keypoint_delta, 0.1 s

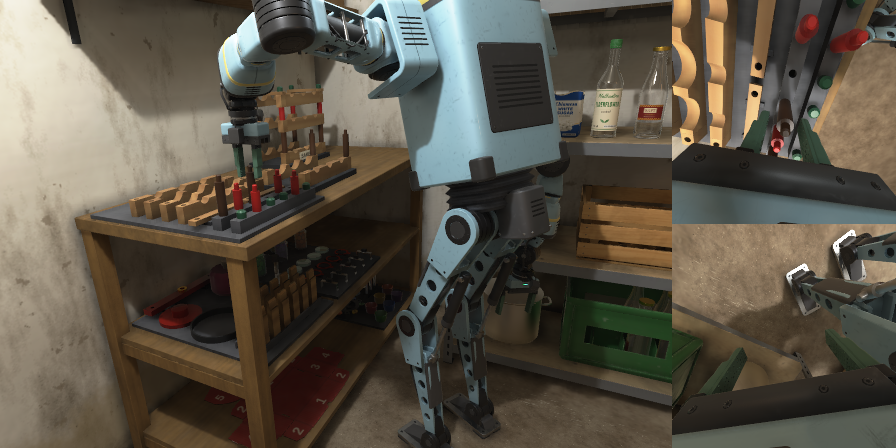R 574 775 1311, -15 99 -3, -95 -15 -28, 110. L -225 212 1063, 0 100 0, 89 0 -46, 41. Base. Camera 1172, -1 32 95, 100 4 0

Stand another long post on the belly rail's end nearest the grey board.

R500500500 L500523500501501499501501499 B500500500
